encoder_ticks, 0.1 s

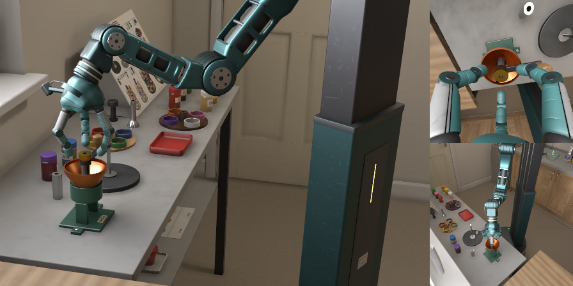R joints -66 33 86 8 -80 169, 281 489 184, 0 0 -100, -20 -98 0, 60, tips 0 -37 153, 33 19 153, -33 19 153. Torso joints 751. Base. Camera -842 1385 774, 60 -71 -38, -76 -65 4
1299,2421,3031,2144,1135,3968,60,0,-37,153,33,19,153,-33,19,153,751,0,0,2048

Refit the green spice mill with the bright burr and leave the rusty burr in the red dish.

1299,2413,3017,2145,1159,3964,37,0,-24,153,22,13,153,-22,13,153,751,0,0,2048
